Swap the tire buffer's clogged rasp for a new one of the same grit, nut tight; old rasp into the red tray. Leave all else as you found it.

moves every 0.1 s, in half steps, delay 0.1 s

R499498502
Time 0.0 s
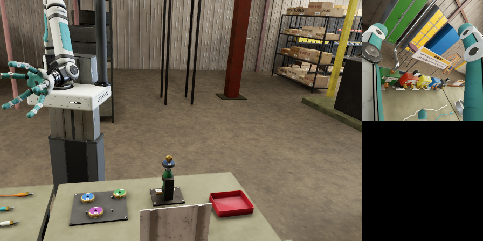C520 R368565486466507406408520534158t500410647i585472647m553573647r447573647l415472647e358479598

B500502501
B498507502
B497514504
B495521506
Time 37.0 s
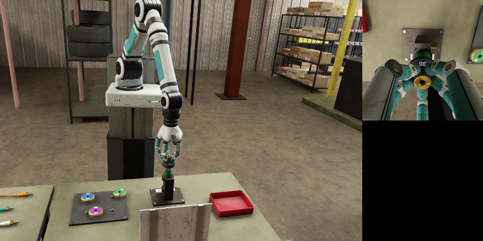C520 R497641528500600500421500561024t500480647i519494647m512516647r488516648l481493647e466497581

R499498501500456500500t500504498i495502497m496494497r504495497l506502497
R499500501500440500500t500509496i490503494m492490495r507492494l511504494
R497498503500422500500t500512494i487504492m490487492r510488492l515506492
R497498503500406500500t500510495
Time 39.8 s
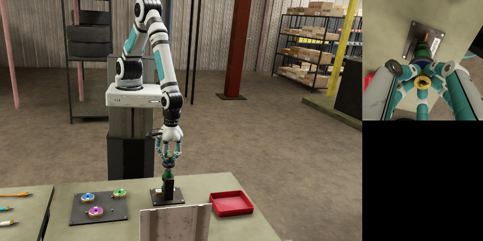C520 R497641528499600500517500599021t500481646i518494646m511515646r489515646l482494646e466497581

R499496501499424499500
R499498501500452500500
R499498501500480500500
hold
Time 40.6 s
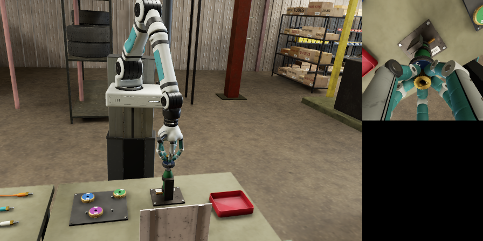C520 R497641528500600500479500598022t500481647i518494646m512515647r489515647l481494647e466497581

R497498503500514500500r499500500
R497498503500528500500t500499499m500500499r499500499
R497498503499544499500i501500499m500501499r499501499l499499499
R499498501499570499500t500497500i503499500m502503500r498503500l497499500
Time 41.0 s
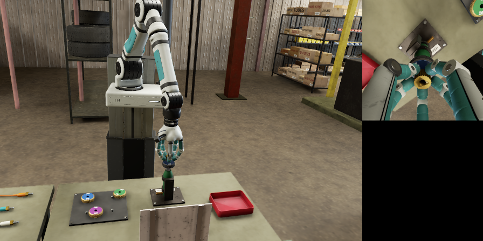C520 R497641528500600500500500600025t500479646i520493646m512516647r488516647l480494647e465496581

R499498501500592500500i504499500m502503500r498503500l496498500
R497498503500602500500i503499500l497499500
R497498503500604500500i501500500
R497498503500604500500t500499500
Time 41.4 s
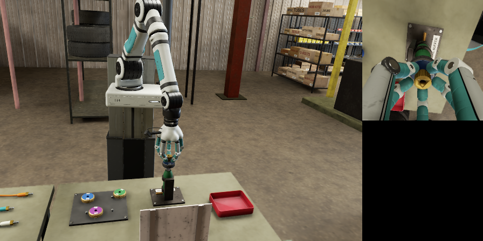C520 R497641528500600500568500573031t500477647i523492646m514519647r486519647l477492646e466496581

R499498501500604500500
R499498501500604500500
R497498503500604500500i501500500
R497498503499606499500
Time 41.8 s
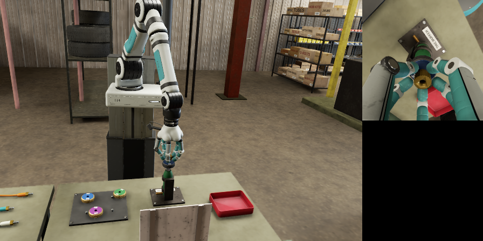C520 R497641528500600500600500502032t500476646i523493646m514519647r486519647l477492646e466497581

R499498501499606499500
R497498500500604500500
R497498503500604500500
R497498503500604500500
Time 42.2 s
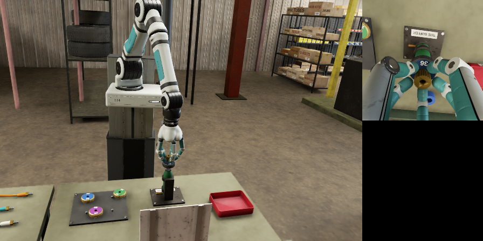C520 R497641528500600500570500429032t500476646i524493646m514519647r486519647l477492646e466497581

R497498503500604500500
R499498501499604499500
R499498501499604499500
R497498503500604500500
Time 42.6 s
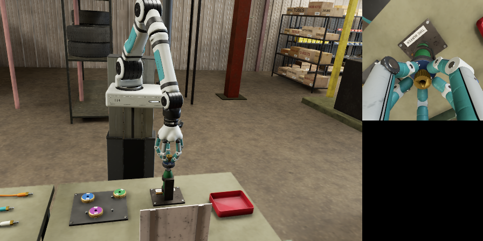C520 R497641528500600500498500400032t500476646i524493646m514519647r486519647l477492646e466496581

R497498503500604500500
R499498501499604499500
R499498501499604499500
R497498503500604500500
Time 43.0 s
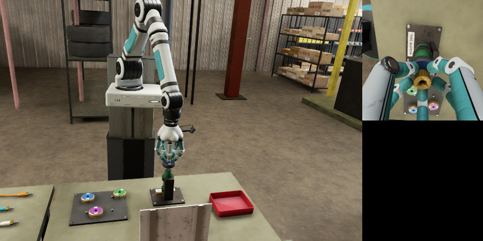C520 R497641528500600500427500432032t500476646i524493646m514519647r486519647l477492646e466497581

R497498503500604500500
R499498501499604499500
R499498501499606499500
R497498503500606500500
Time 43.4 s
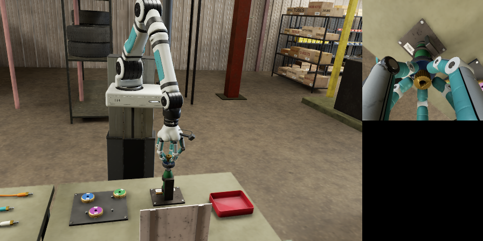C520 R497641528500600500400500506032t500476646i524493646m514519647r486519647l477492646e466497581

R497498503500600500500
R497498503500582500500
R497498503500560500500
R499498501499532499500
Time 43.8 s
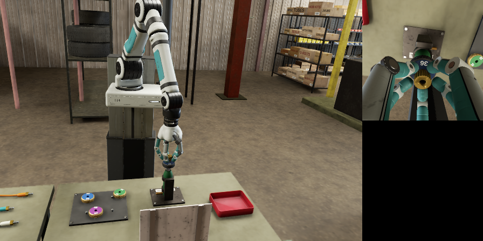C520 R497641528500600500423500564032t500476646i524493646m514519647r486519647l477492646e466497581

R499498501499510499500
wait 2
Rt500503500i497501500m498497500r502497500l503501500
R497498503500498500500t500505500i496501500m497496500r503496500l504501500
R497498503500494500500m497496500
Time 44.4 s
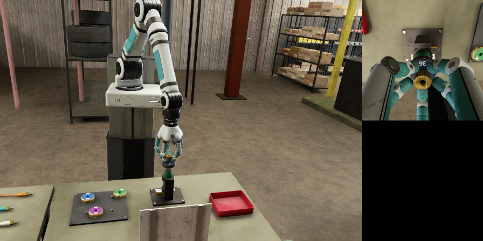C520 R497641528500600500426500567030t500477647i523493646m514518647r486518647l478493646e465496581

R497498500500490500500t500505500i496501500m497496500r503496500l504501500
R497498500500482500500t500499500i496501500m497496500r503496500l504502500
R497498503500470500500i496501500m500499499r501500499l504502500
R497498503500454500500t500503499i498500499m498497498r503497498l502501499
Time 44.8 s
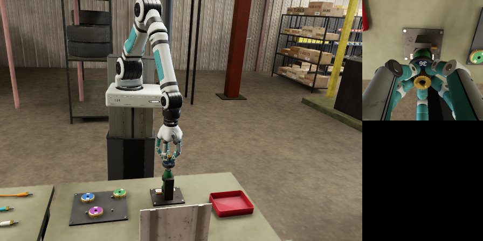C520 R497641528500600500419500558024t500479647i519494647m511516648r488516648l481494647e465496581

R499498501500436500500t500508497i493502496m495493495r506493495l507503496
R499498501500418500500t500511495i488504493m491488493r509488493l512504493
R497498503500404500500t500511495i486505492m491487492r510487492l514505492
R497498503500398500500i487504493r509487492
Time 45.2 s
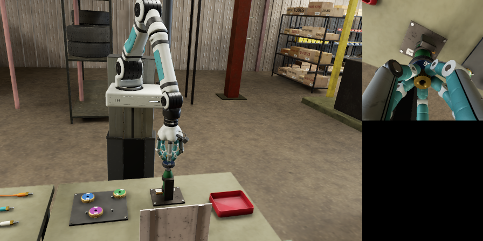C520 R497641528500600500400500508021t500481647i518494646m511515647r489515647l482494646e466497581

R499498501500398500500l512505493
R499498501500396500500
R497496503500396500500
R497496503500398500500
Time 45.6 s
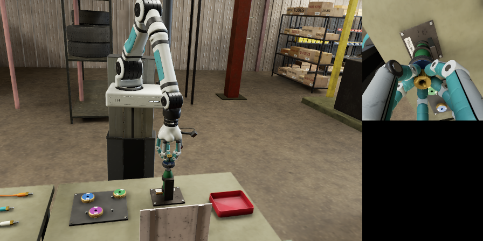C520 R497641528500600500425500434021t500481647i518494646m511515647r489515647l482494646e466496581

R497498503500398500500
R497498503500396500500
R497496503500396500500
R497498503500396500500
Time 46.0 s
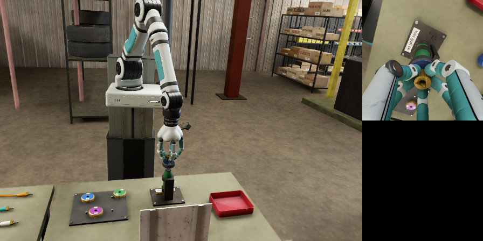C520 R497641528500600500494500400021t500481647i518494646m511515647r489515647l482494646e465496581

R497498503500396500500
R497496503500398500500
R497498503500398500500
R497498503500396500500
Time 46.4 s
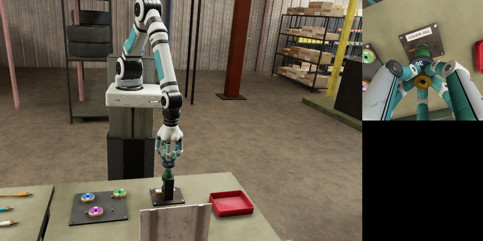C520 R497641528500600500567500426021t500481647i518494646m511515647r489515647l482494646e465496581

R497496503500396500500
R497498503499398501500
R497498503499398501500
R497496503501396501500i488504494l511506494
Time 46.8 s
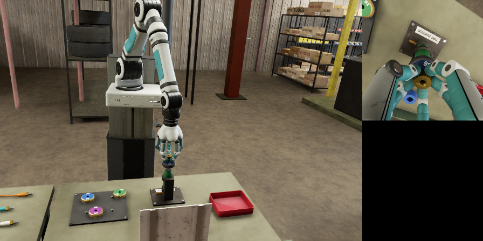C520 R497641528500600499600500495021t500481647i518494646m511515647r489515647l482494646e465496581

R496498501501396501500
R496498501500396500500
R497496503500396500500
R499498501500398500500
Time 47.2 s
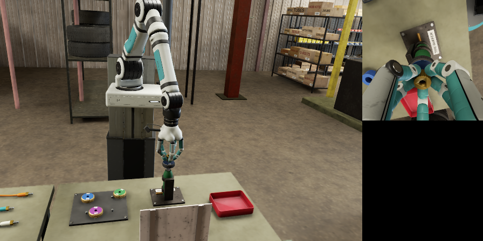C520 R497641528500600500573500568021t500482647i518494646m510515647r489515647l482494646e465496581

R499498501500398500500
R497496503500398500500
R497498503500410500500
R497498503500428500500t500511494m492487492l511505494
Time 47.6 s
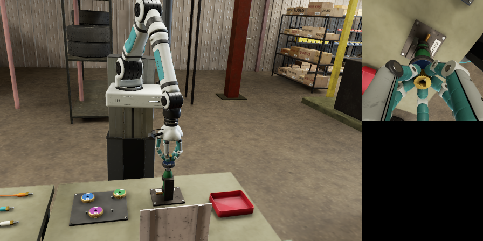C520 R497641528499600500505500600021t500481647i518494646m511515647r489515647l482494646e466496581

R497498503499456499500
hold
R499498501500498500500
hold
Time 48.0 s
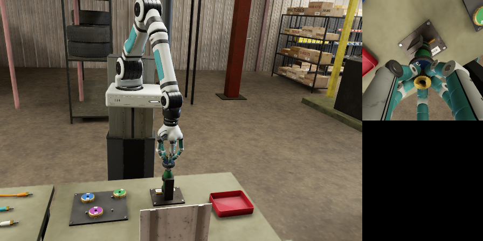C520 R497641528500600499478501597021t500481647i518494646m511515647r489515647l482494646e465496581

Rt500509495i490503495m493489493r508489493l509505495
R497498503500502500500t500504498i496501498m497495497r503495497l504502498
R497498503500504500500t500499500i501500500m500501500r499500500l499500500
R499498501500508500500
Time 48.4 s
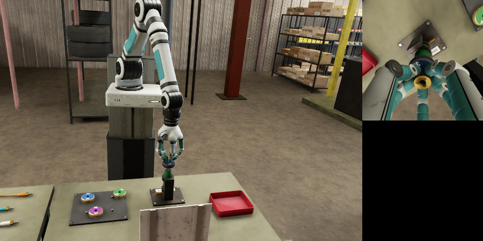C520 R497641528500600500479500598022t500481647i519494646m511515647r489515647l481494646e466496581

R499498501500512500500t500499500m500501500r499501500l499500500
R497498503500524500500i501500500
R497498503499540499500t500498500i502499500m501502500r499502500l498499500
R497498503499564499500t500496499i504499499m503503499r497503499l496499499
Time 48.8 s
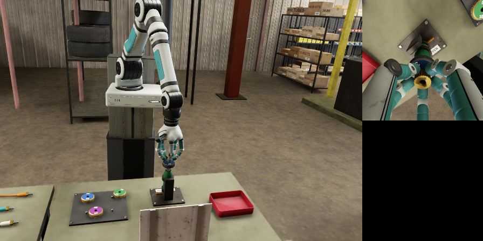C520 R497641528500600500494500600025t500479647i520494647m512516647r488517647l480494647e465496581

R497498500500588500500t500496500i503499500m502503500r498503500l496499500
R497498500500600500500m502502500l498499500
R499498501500604500500t500499500r499501500
R497498503500606500500
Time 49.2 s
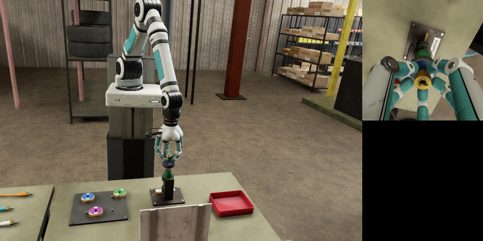C520 R497641528500600500557500582032t500475647i523493646m514519647r486520647l477492646e465496581

R497498503499604499500
R497498503499604499500
R499498501500604500500
R499498501500604500500
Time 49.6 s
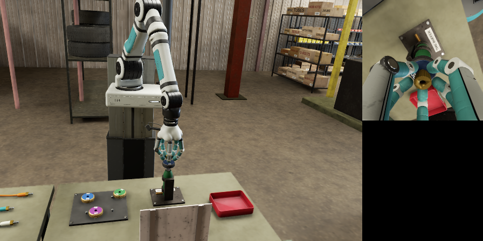C520 R497641528500600499599500515033t500475646i523493647m514519647r485520647l477492646e465496581

R499498501500604500500
R497498503500604500500
R497498503499604499500
R497498503499606499500
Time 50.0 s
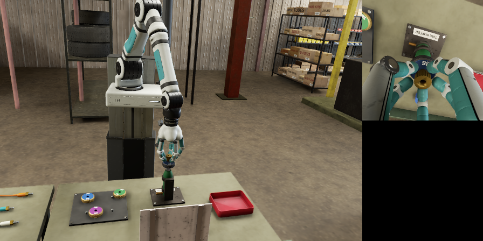C520 R497641528499600500580500440033t500475646i523493647m514519647r485520647l477492646e465496581

R499498501500606500500
R499498501500604500500
R499498501499604499500
R497498503499604499500
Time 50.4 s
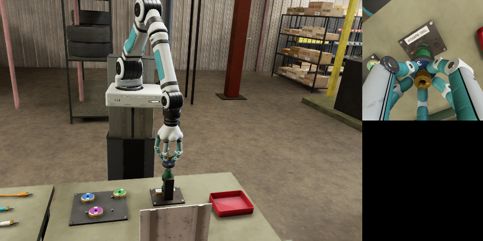C520 R497641528499600500512500401033t500475646i523493647m514519647r485520647l477492646e466496581

R497498503500604500500
R497498503500604500500
R499498501499604499500
R499498501499604499500
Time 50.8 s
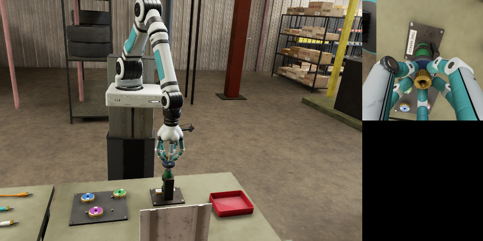C520 R497641528499600500437499423033t500475646i523493647m514519647r485520647l477492646e466496581

R497498503499604499500
R497498503500604500500
R497498503500604500500
R499498501499604499500
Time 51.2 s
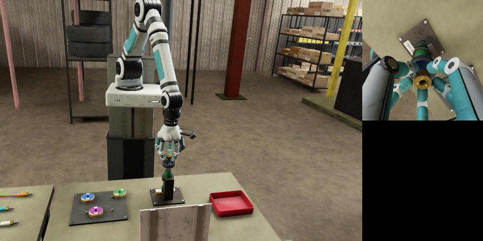C520 R497641528499600500400499492033t500475646i523493647m514519647r485520647l477492646e466496581

R499498501499604499500
R497498503500588500500
R497498503500566500500
R499498501500538500500
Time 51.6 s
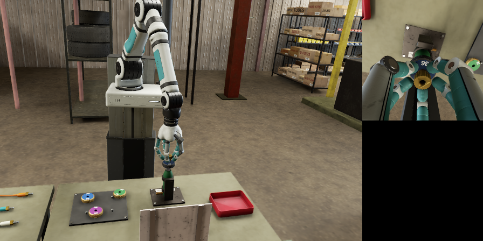C520 R497641528500600500419500559033t500475646i523493647m514519647r485520647l477492646e465496581

hold
hold
Rt500501500i499500500m499499500r501499500
R497498503499498499500t500504500i496501500m497496500r503497500l504501500
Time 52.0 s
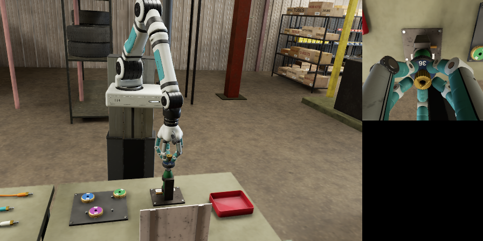C520 R497641528499600500426500567033t500475646i523493647m514519647r486520647l477492646e466496581

R497498503499494499500t500505500i495501500r503496500l504502500
R497496503500490500500t500505500i495502500m497496500r503496500l504502500
R497498503500482500500t500505500i495502500m497495500r503496500l504502500
R499498501500470500500t500499500i497501500m499499500r503496500l505501500
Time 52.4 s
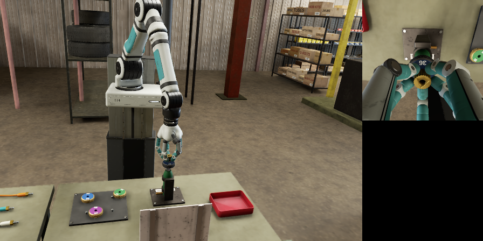C520 R497641528500600500420500561024t500480647i519494647m512516648r488516647l480494647e465496581

R497498503500452500500t500501499i498500499m498498498r501498499l501500499
R497500503500436500500t500505497i493502496m495493495r504494496l506502496
R499498501500420500500t500510495i488504493m492489493r507491493l510504494
R499498501500404500500t500512495i485505492m491487492r509489492l513505493
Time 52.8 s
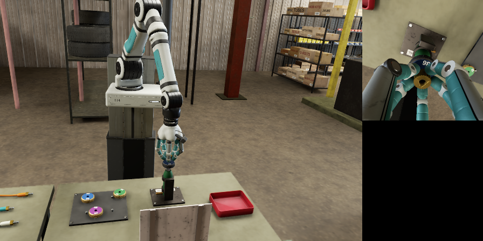C520 R497641528500600500402500517022t500480646i518494647m511515647r489515646l482494646e465496581

R499498501500398500500t500511495
R497496503500396500500i486504493
R497496503500396500500
R497496503500398500500
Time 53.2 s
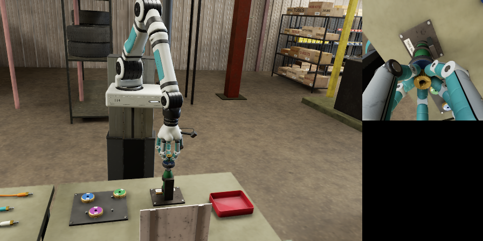C520 R497641528500600500419500442021t500481646i518495647m511515647r489515646l482494646e465496581

R497496503500398500500
R497496503500396500500
R497496503500396500500
R497498503500396500500
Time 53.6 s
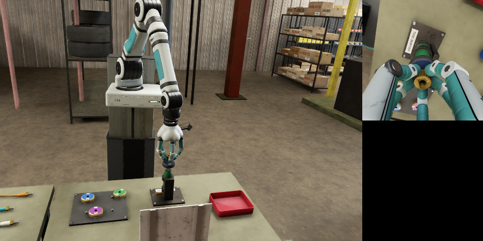C520 R497641528500600500484500401021t500481646i518495647m511515647r489515646l482495646e465496581

R497496503500398500500
R497496503501398501500
R497498503501396501500
R497496503500396500500
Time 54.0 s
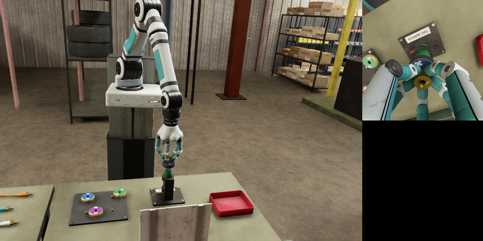C520 R497641528500600500559500419021t500481646i518495647m511515647r489515646l482495646e465496581

R497496503500398500500
R497498503500398500500
R497496503500396500500
R497496503500396500500
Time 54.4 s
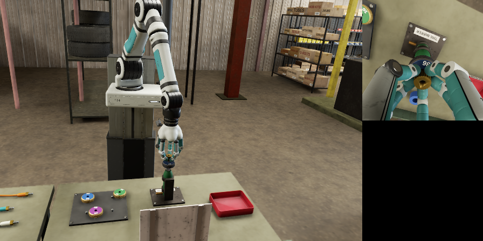C520 R497641528500600500599500486021t500481646i518495647m511515647r489515646l482495646e465496581

R497498503500396500500
R497496503500396500500
R499496501499398499500
R499496501500398500500i486503492r510489492l513502493
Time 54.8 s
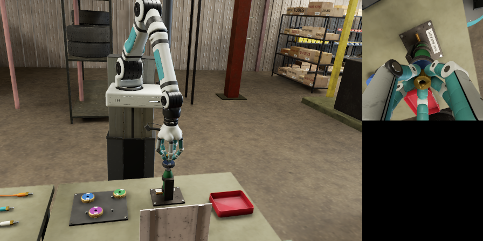C520 R497640528500600500580500560021t500481646i517495647m511515647r489515646l482495646e465496581

R497496500500396500500
R499494501500396500500
R497494503500398500500
R497494503500410500500
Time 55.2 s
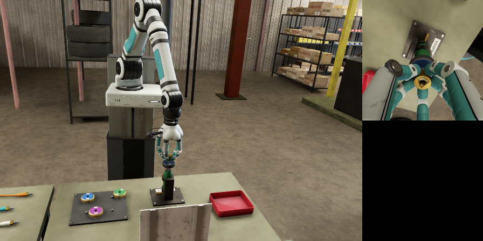C520 R497640528500600500513500599021t500481646i517494646m511515647r489515646l482494646e465496581

R497494503499428499500m490489493r509489493
R499496501499458499500
R497498503500486500500
hold
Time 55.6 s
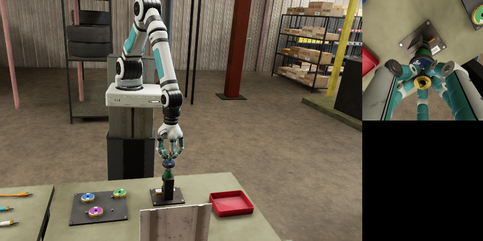C520 R497639528500600500478500598021t500481646i517494646m511515647r489515646l482494646e465496582

R499498501500500500500
R499496501
R497484503
R500468503
R523462514500494500500
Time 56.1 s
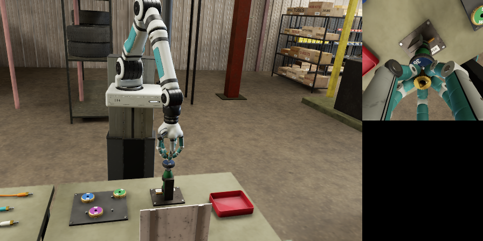C520 R497636528500600500478500598021t500481646i517494646m511515647r489515646l482494646e464494584

R552466528500488500500
R576480540500484500500
R587496543500482500500
R585520544500484500500
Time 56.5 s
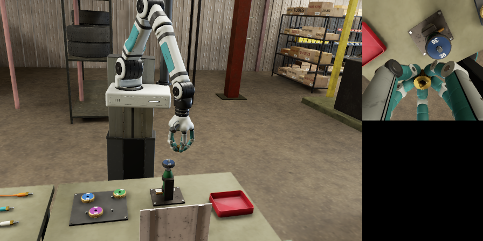C520 R513632536499600500467500594021t500481646i517494646m511515647r489515646l482494646e470494589

R579542540501488499500
R555568529
R530588516499500499500
R511600506499504499500
